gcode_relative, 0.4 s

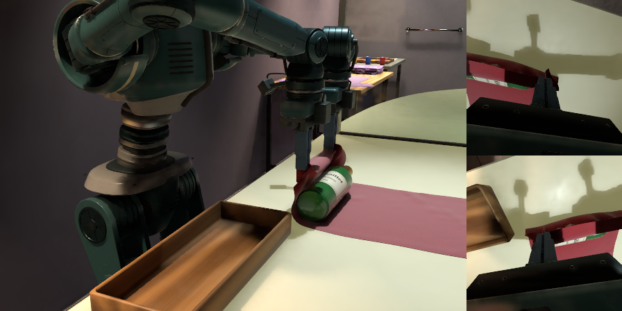R 416 -101 100, 1 1 -100, 0 100 1, 2. L 413 70 99, -1 -1 -100, -3 100 -1, 2. Base. Camera 720 -952 363, -45 85 -27, 88 47 0

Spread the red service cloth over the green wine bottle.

T1 G91 G1 X50.1 Y-0.6 Z-24.3 A0.0 B0.0 C0.0 S5.0
T2 G91 G1 X49.0 Y1.8 Z-24.0 A0.0 B0.0 C0.0 S0.0
